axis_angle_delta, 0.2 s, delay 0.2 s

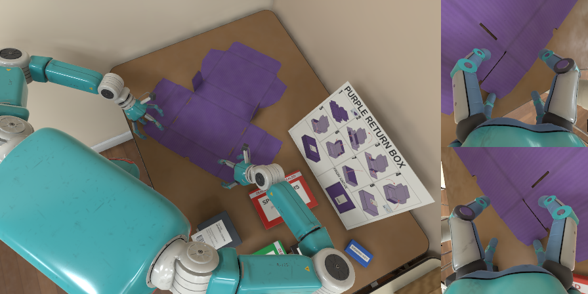R 348 -197 47, -1 57 -82, 2 -82 -57, 106, tips 0 -57 123, 56 0 123, 0 62 122, -56 0 123. L 341 156 47, 0 -56 -83, 2 -83 56, 106, tips 0 57 123, 56 0 123, 0 -63 122, -56 0 123. Base. Camera 122 -297 1018, 28 18 -94, 53 -85 -1

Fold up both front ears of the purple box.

right position: 0.0 -0.7 1.4; rotation: 1.00 0.03 -0.01 15.8; gripper: 9.1; thumb: 0.0 0.0 0.0; index: 0.0 0.0 0.0; middle: 0.0 -2.0 0.2; ring: 0.0 0.0 0.0
left position: -0.1 0.7 1.3; rotation: -1.00 -0.02 -0.01 16.0; gripper: 9.1; thumb: 0.0 0.0 0.0; index: 0.0 0.0 0.0; middle: 0.0 2.2 0.3; ring: 0.0 0.0 0.0
base: 0.0 0.0 0.0
